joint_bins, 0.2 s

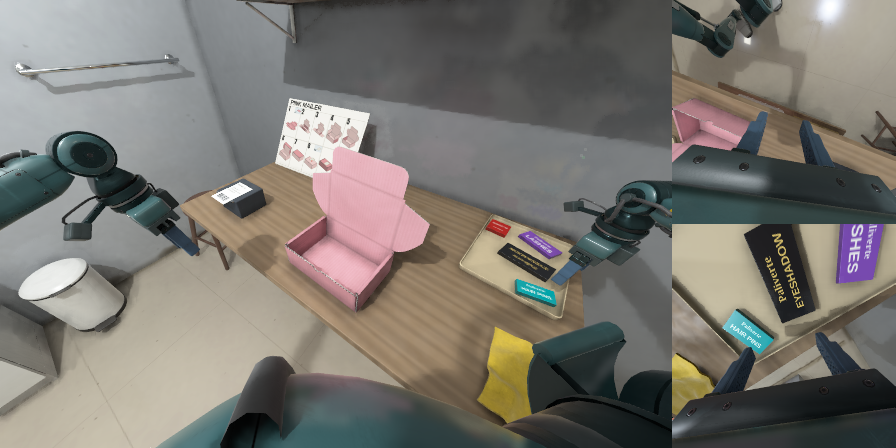R joints 115 102 -121 83 -94 84 -29, 289 -641 74, -1 0 -100, 21 -98 -1, 85. L joints 80 47 -71 92 95 -91 -3, 498 203 170, -2 -26 -97, 73 65 -19, 46. Torso joints 374. Base. Head -14 41. Camera 111 -21 509, 73 -18 -66, -25 -97 0

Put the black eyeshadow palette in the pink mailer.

128 128 128 128 128 128 128 197 128 128 128 128 128 128 128 106 128 126 112 139 128 128
